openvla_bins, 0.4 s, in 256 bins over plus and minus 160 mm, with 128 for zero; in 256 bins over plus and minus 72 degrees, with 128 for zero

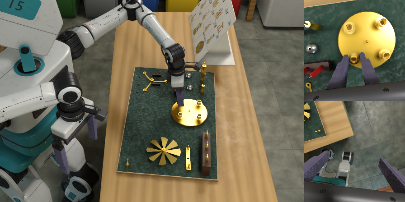R -208 147 1156, -2 69 72, -47 63 -62, 128. L 124 -3 1706, 14 69 71, -6 72 -69, 29. Base. Camera 2137, 2 -69 -72

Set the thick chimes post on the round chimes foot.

128 128 128 128 128 128 255 135 101 112 127 126 128 79 128 128 128
